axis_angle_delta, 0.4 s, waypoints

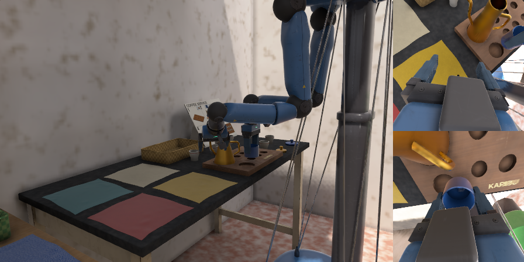R 308 61 890, 0 0 -100, 0 -100 0, 69. L 363 305 946, 45 -50 -74, -75 -67 0, 94. Base. Camera -350 1354 1255, 59 -78 -18, -80 -60 -3

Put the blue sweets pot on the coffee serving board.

right position: 0.1 4.0 -1.2; rotation: 0.93 -0.20 0.30 0.2; gripper: 6.3
left position: 0.0 0.0 0.0
base: 0.0 0.0 0.0
